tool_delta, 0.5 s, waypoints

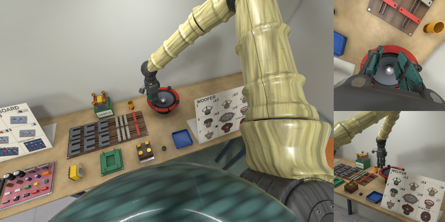R -90 675 621, 0 100 0, -50 0 87, 40. Base. Head -19 52. Camera 845, 0 79 62, 100 0 0

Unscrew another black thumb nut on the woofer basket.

R473608501499500568500 B500500500
